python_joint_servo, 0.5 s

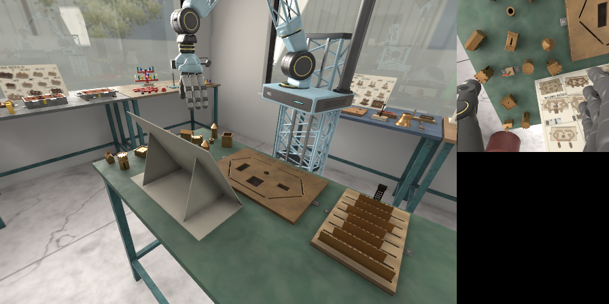R joints 24 23 24 114 -13 46 -81, 635 -38 271, 0 0 -100, 1 100 0, 152, tips 0 -91 176, 30 89 178, 0 89 178, -30 89 178. Torso joints 608. Base. Camera 948 794 483, -46 -75 -47, -86 51 3
arm.servo_j([0.416, 0.401, 0.422, 1.990, -0.225, 0.794, -1.421])
arm.gripper.move(0.152)
arm.move_thumb(0.000, -0.091, 0.176)
arm.move_index(0.030, 0.089, 0.178)
arm.move_middle(0.000, 0.089, 0.178)
arm.move_ring(-0.030, 0.089, 0.178)
torso.move(0.608)
base.move(0.000, 0.000, 0.000)

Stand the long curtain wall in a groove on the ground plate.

arm.servo_j([0.207, 0.381, 0.399, 2.046, -0.217, 0.742, -1.034])
arm.gripper.move(0.123)
arm.move_thumb(0.000, -0.075, 0.176)
arm.move_index(0.030, 0.069, 0.178)
arm.move_middle(0.000, 0.069, 0.178)
arm.move_ring(-0.030, 0.069, 0.178)
